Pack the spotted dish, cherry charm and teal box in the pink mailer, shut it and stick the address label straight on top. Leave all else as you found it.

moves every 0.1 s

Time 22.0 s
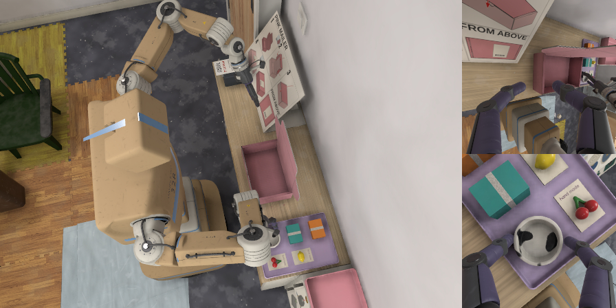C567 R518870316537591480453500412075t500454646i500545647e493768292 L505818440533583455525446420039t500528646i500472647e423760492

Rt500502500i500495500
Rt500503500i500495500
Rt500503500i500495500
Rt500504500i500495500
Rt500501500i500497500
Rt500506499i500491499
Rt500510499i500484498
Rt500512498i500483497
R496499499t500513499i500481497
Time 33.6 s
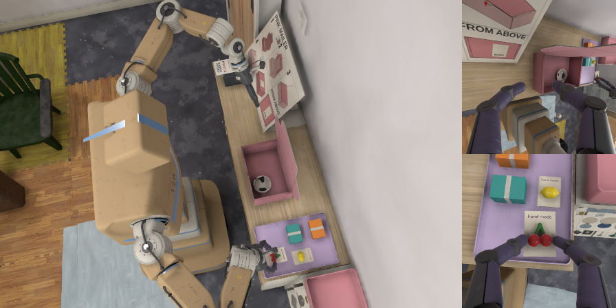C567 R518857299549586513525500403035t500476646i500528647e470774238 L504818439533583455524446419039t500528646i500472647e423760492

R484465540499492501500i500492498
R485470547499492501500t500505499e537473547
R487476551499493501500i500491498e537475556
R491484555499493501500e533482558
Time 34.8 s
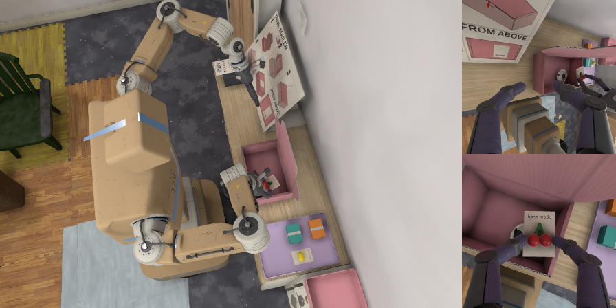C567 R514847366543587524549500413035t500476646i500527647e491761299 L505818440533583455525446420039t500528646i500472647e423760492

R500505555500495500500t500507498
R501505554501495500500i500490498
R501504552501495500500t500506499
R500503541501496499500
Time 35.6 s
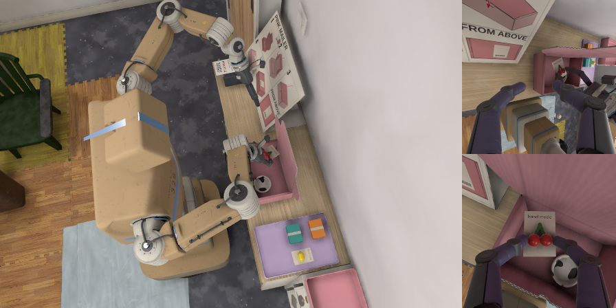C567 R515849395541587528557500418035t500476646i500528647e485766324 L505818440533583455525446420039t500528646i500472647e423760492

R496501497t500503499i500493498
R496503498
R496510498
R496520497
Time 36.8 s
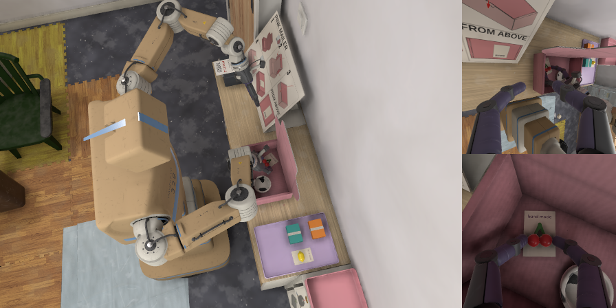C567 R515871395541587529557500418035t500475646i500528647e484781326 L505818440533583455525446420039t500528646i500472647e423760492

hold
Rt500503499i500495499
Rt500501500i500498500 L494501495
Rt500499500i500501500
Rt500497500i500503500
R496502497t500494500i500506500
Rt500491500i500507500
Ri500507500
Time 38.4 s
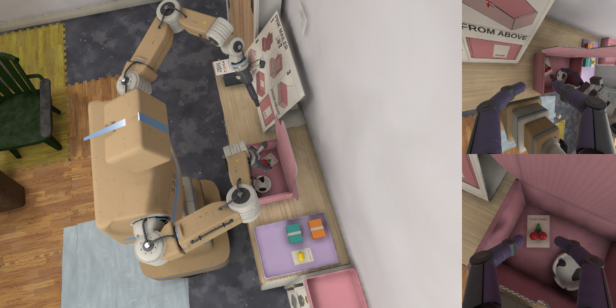C567 R513854392542586529557500418046t500469646i500531646e486769322 L505818440533583454525446420039t500528646i500472647e423760492

R507474464503501499500
R515486454504502498500t500499500e512494453
R516494448505503498500e510500445
R512495448505504498500e507507446
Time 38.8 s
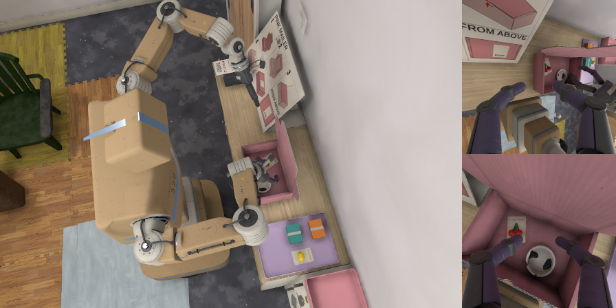C567 R519847378544583533556503417048t500467646i500533646e491763302 L505818440533583454525446420039t500528646i500472647e423760492

R508498447504506498500e503512448
R506500446503507498500e498510449
R505503446503509498500
R506506447502511498500
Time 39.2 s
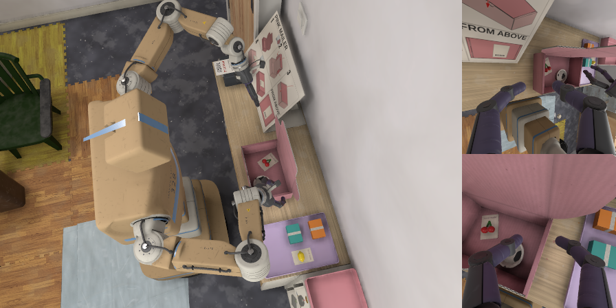C567 R525845353551579535548508413049t500467646i500533646e491763279 L505818440533583454525446420039t500528646i500472647e423760492

R507510447500512498500
R509512448498513498500
R512514451496514499500
R513515454495513499500
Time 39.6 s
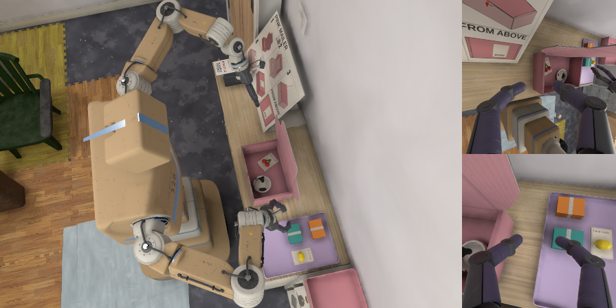C567 R532850331558578524531506405049t500467646i500533646e488768264 L505818440533583455524446420039t500528646i500472647e423760492

R510513462495511499500
R506509471496508499500
R501505485497505499500
R498502495
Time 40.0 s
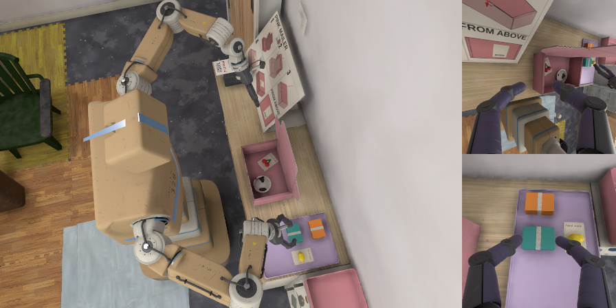C567 R537854319561578513520501402049t500467646i500533646e486770260 L505818440533583455525446420039t500528646i500472647e423760492

hold
hold
hold
hold
R496500501
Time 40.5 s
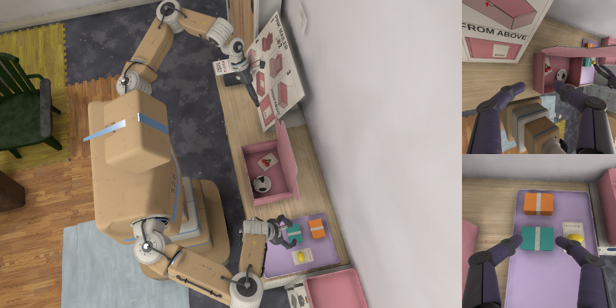C567 R537854319562578513520500402049t500467646i500533646e486770261 L505818440533583455525446420039t500528646i500472647e423760492

hold
R496501501
hold
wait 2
R498505500t500488500i500512500
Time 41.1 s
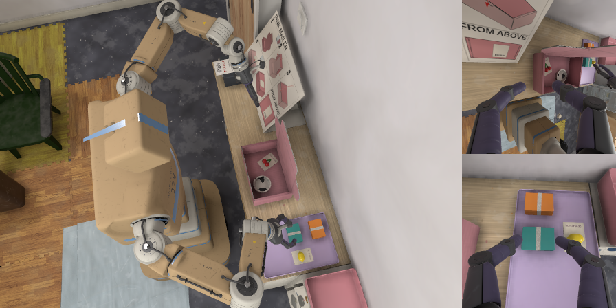C567 R537854319562578513520500402049t500467646i500533646e486770261 L505818440533583455525446420039t500528646i500472647e423760492

R499510500t500483500i500516500
R501516500i500515500
R502520500
R502522500500500500500t500498500
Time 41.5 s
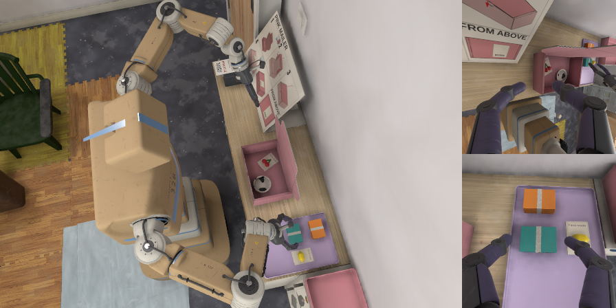C567 R538860320562578512520500402080t500451646i500548647e487774262 L505818440533583455525446420039t500528646i500472647e423760492

R501520500
R500516500
R500513500
R499510499
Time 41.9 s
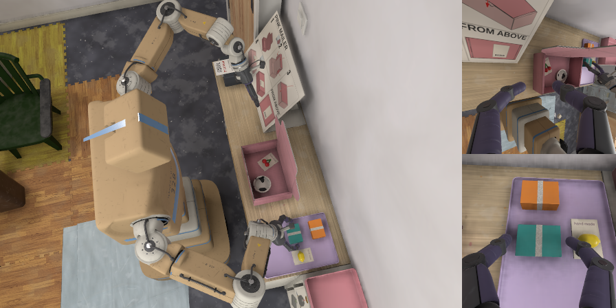C567 R540867320562578513520500402082t500450646i500549647e487779263 L505818440533583455525446420039t500528646i500472647e423760492

R498507499
R497504499
hold
hold
Rt500506500i500495500
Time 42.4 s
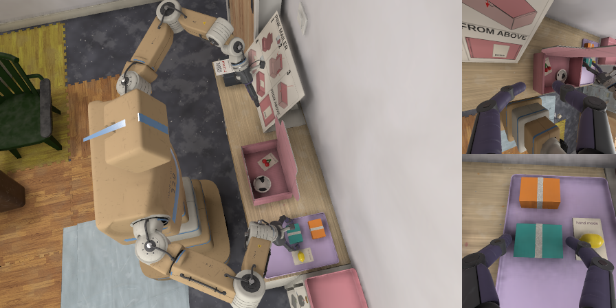C567 R540869320562578513520500402082t500450646i500549647e487780263 L505818440533583455525446420039t500528646i500472647e423760492

hold
Ri500495500
Ri500495500
Rt500501500i500495500
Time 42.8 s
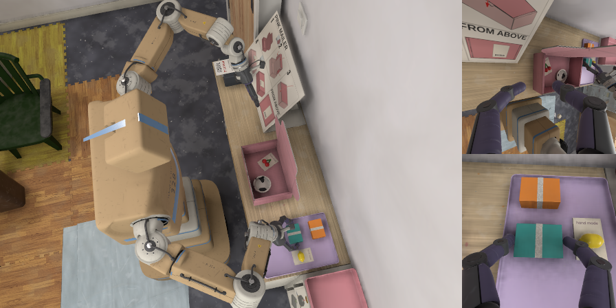C567 R540869320562578513520500402071t500456646i500544647e487780262 L505818440533583455525446420039t500528646i500472647e423760492

Rt500501500i500495500
Rt500504500i500495500
Rt500501500i500499500
Rt500505499i500493499
Rt500509499i500486498
Rt500512498i500482497
Rt500511499
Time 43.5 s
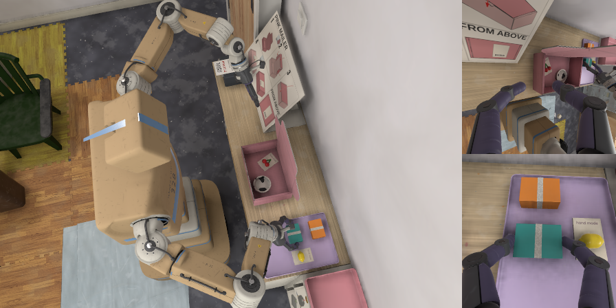C567 R540869320562578513520500402065t500458646i500539646e487780262 L505818440533583455525446420039t500528646i500472647e423760492

R497496499t500513499i500482498e506499514
R497488499
R494477503
R487466507i500481497
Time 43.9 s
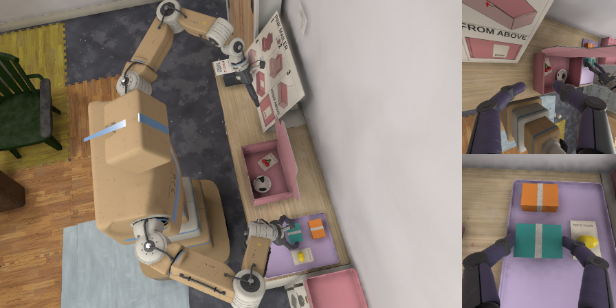C567 R540863321562577513520500402064t500459646i500539647e487776263 L505818440533583455525446420039t500528646i500472647e423760492

R480460514 L494501496
R474460520499500501500
R473466528e512476541
R476473537
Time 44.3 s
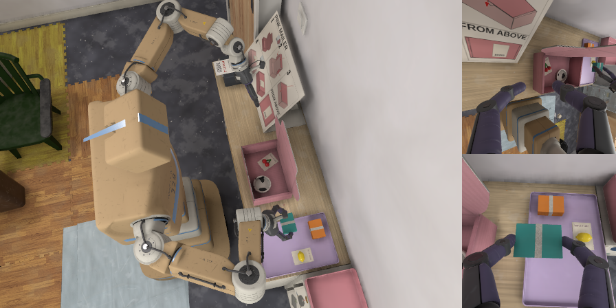C567 R532847328562578514521501402064t500459646i500539647e489764271 L505818440533583455525446420039t500528646i500472647e423760492

R480483546
R485494551
R489502552
R491506551
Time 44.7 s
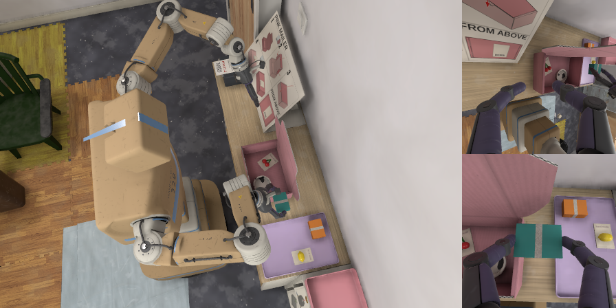C567 R527843348561578513521500402064t500459646i500539647e491760295 L505818440533583455525446420039t500528646i500472647e423760492

R492508550e497509551
R493508549e493508548
R494506545e493514540
R494505533e495517527
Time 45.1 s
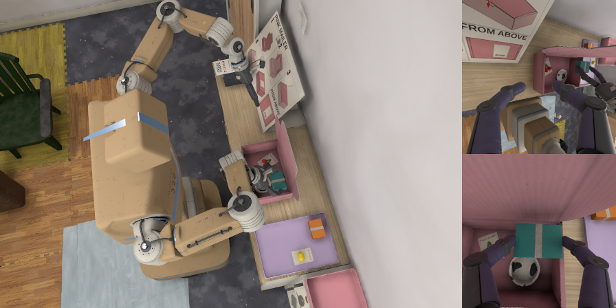C567 R525846367561578512520499402064t500459646i500539647e487761316 L505818440533583455525446420039t500528646i500472647e423760492

R495504520
hold
R495501499
hold
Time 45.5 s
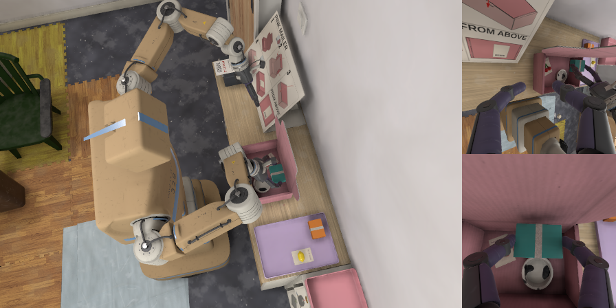C567 R525847374561578513521500402064t500459646i500539647e486763321 L505818440533583455525446420039t500528646i500472647e423760492

hold
R496510498
R498521498
R500533498
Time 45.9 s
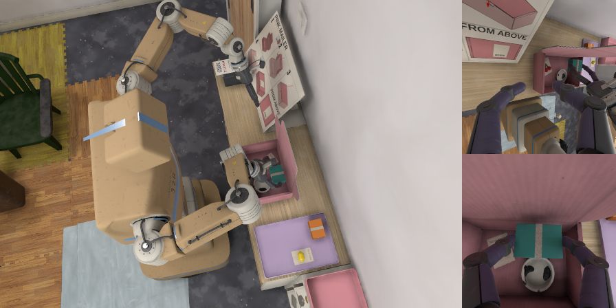C567 R525851375561578513521500402064t500459646i500539647e486766321 L505818440533583455525446420039t500528646i500472647e423760492

R501540498
R500538498
R498530497
R496520497
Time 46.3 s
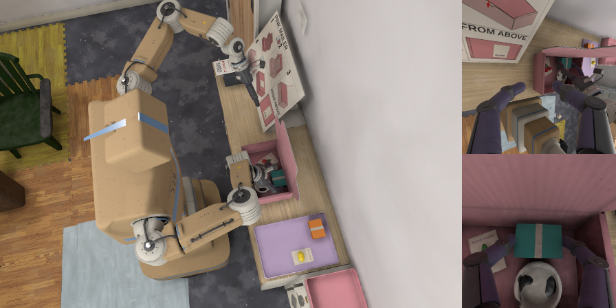C567 R527864375561578513521500402064t500459646i500539647e486776323 L505818440533583455525446420039t500528646i500472647e423760492

R495512497
R495507497
hold
hold
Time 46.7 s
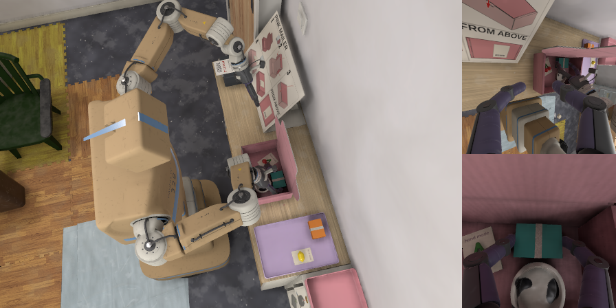C567 R527869375561578513521500402064t500459646i500539647e486779323 L505818440533583455525446420039t500528646i500472647e423760492

hold
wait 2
R496501495
hold
hold
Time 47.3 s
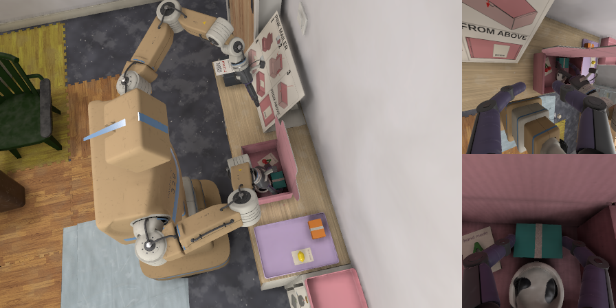C567 R527869375561578513521500402064t500459646i500539647e486778322 L505818440533583455525446420039t500528646i500472647e423760492

R496501497
hold
R496501497t500509499i500486498
Rt500503500i500495500
Rt500499500i500501500
Rt500497500i500503500
Rt500495500i500505500
Rt500493500i500508500
Rt500495500
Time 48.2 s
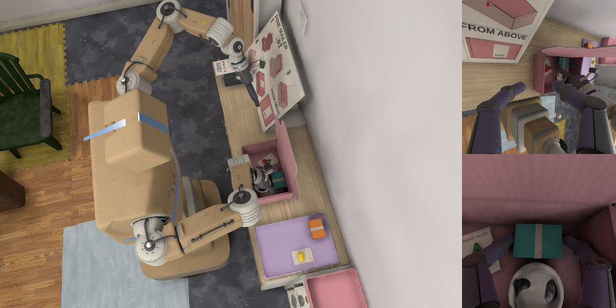C567 R527869375561578513521500402077t500452646i500546647e486778322 L505818440533583455525446420039t500528646i500472647e423760492

Rt500498500i500504500
R495499497i500501500
R494492497
R492483497
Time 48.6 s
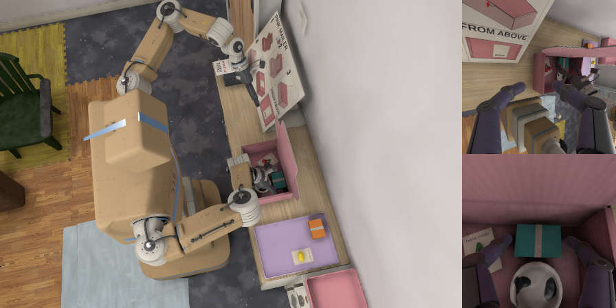C567 R527866374561578514521500402080t500451646i500548647e487777322 L505818440533583455525446420039t500528646i500472647e423760492

R488470496
R483461495
R482464496
R483473497
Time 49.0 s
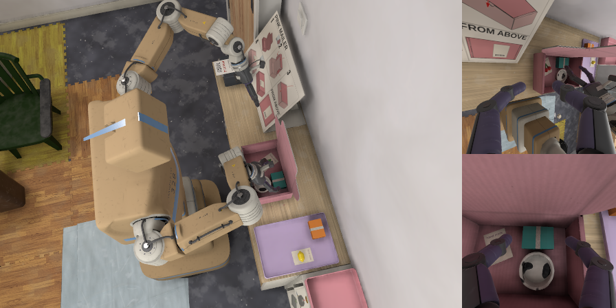C567 R522852373562578514521501402080t500451646i500548647e487767321 L505818440533583455525446420039t500528646i500472647e423760492

R488486497
R492495498
hold
R495501498
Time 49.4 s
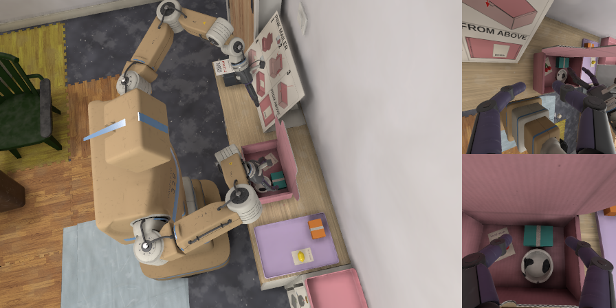C567 R521849373561578513521500402080t500451646i500548647e486765321 L505818440533583455525446420039t500528646i500472647e423760492

R495500497499500501500t500506500i500494500 L495501495501502500500
R495492493498497503500t500512500i500488500 L498500491502505498500
R496482488497494505500 L501498487504510496500
R497469482495490507500t500508500i500488500 L504496484507515492500e530490477
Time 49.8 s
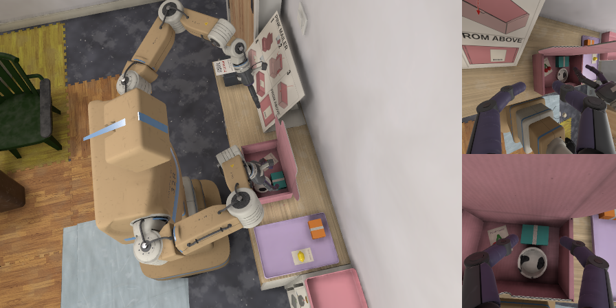C567 R521844370557581514527498404060t500462646i500538647e487761317 L507818438533583455515449416039t500528646i500472647e425759491

R498461478494487508500t500511500i500489500 L506494484509519489500
R499457477494485507500t500503499i500495499 L505492486511519488500
R501456477494484505500t500504500i500496500 L503493489512518488500
R503455476495483504500t500502499i500496499 L503494490513518487500
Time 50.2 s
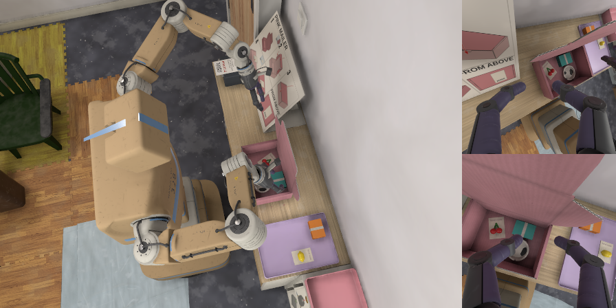C567 R523826361547586519548492413046t500468646i500531646e487747299 L511814435536584460484464408039t500528646i500472647e429754487

R505458476496482504500t500508499i500490498 L505496489513517487500
R511462477498478503500t500501500i500498500 L508499485513517487500
R517471480501475502500t500505500i500493499 L512502481513517487500
R524489484506473501500t500499501i500503501 L516507475512518487500
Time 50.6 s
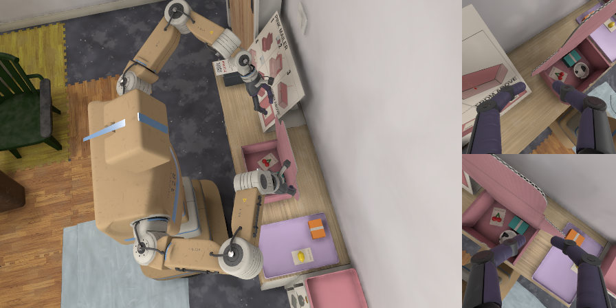C567 R530811353537587532574493433035t500473646i500524646e484742280 L518814429543584467456488411039t500528646i500472647e433750482

R527509489509475499500 L518510472510517489500
R524519492508482498500i500504501 L515511476508513492500
R516520495506489498500 L510509481505509494500
R503513498503495498500 L502506489502505497500
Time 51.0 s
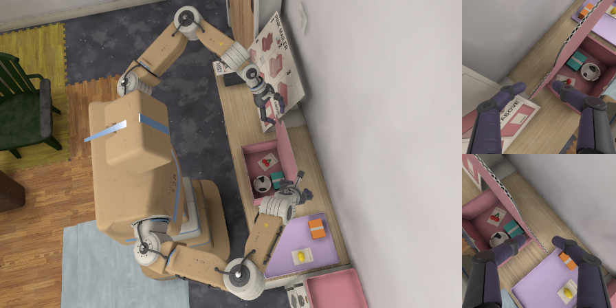C567 R541817351529583548587498451039t500472646i500527646e485752269 L526817421547582469441503419039t500528646i500472647e441750475

R495507501
hold
hold
R489512503t500505500i500495500 L492512496t500496500i500505500
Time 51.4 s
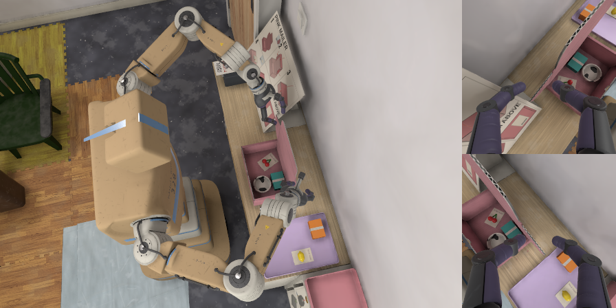C567 R542817351531582548587497451039t500472646i500528646e485753268 L526817421548582468441503419039t500528646i500472647e442750475

R489521503 L492521497
R490524503t500505500 L492523497t500496500i500505500
R491522503t500505500i500495500 L492521497t500496500i500505500
R491519502t500503499i500496499 L493519496500501500500t500498500i500501500
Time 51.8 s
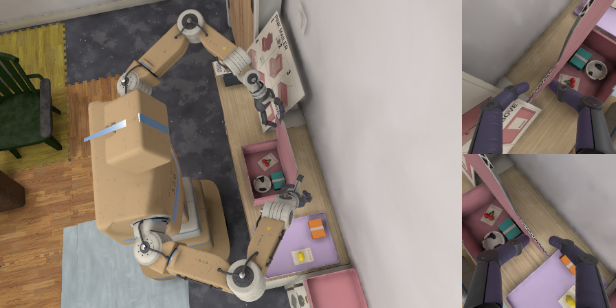C567 R542826351531582548587497451027t500478646i500522646e487757268 L526826422547582468441503419028t500523646i500478647e443754475

R491517501500500502500t500510497i500485496 L492518496499499501500t500495498i500509497
R490511502503508506500t500504499i500495499 L492512495495491504500t500498500i500502500
R488504504506517510500t500509497i500488496 L491504494491483507500t500494499i500510497
R486501503508523512500t500496502i500506502e508508517 L489501494489477508500t500489497i500517494
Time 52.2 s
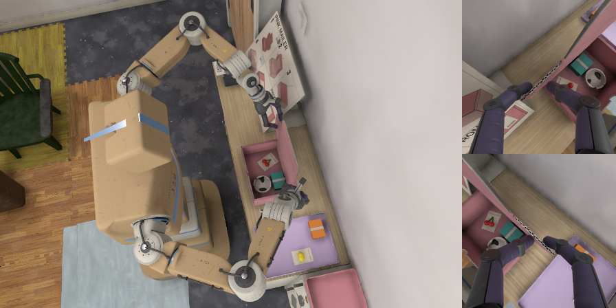C567 R542829351532582548576508436010t500485644i500512644e487760268 L526829421549582470457492410017t500518645i500484645e444758476

R484502502508525511500t500495502 L487501494489475508500t500499500i500502500
R483501502509530512500t500493503i500508503 L485501493487470509500t500504502i500493503
R481502503511535514500t500496501i500506502 L484501492485465509500t500506502i500489503
R482501504512536514500t500499500 L484502490484463509500i500491502
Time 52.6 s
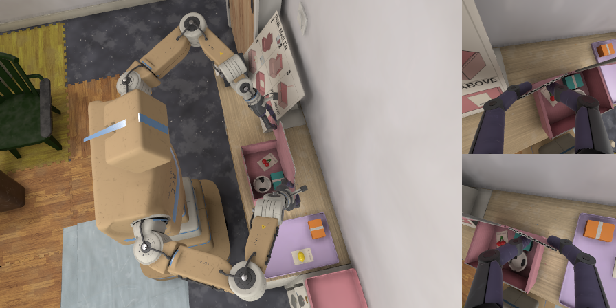C567 R538829351538582543536530412025t500479646i500521647e488761268 L523829420553582476503470405022t500519646i500481647e444759476

R483502506512536513500 L486502489484463508500t500503501i500494501
R484502507512536511500 L487502488485464507500e518507478
R485502508511534510500i500499500 L488502488486466506500t500502501i500499500e518505476
R486502509510531509500i500498500 L489502487487469505500t500497499i500505498e519505473
